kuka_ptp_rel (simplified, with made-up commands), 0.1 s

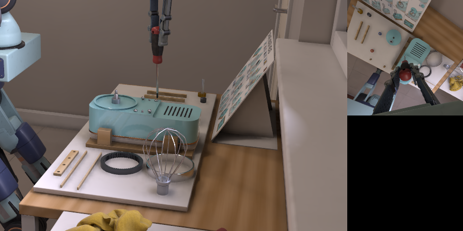R joints -27 22 -40 99 15 65 120, 498 -38 1029, 0 0 -100, 69 -73 0, 31. Torso joints 328. Base. Camera 685 -1514 1366, -8 93 -35, 99 11 6

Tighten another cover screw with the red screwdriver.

PTP_REL {A1 1.85, A2 -0.22, A3 2.31, A4 -0.22, A5 -0.84, A6 -0.08, A7 -10.52}
GRIP(21.6)
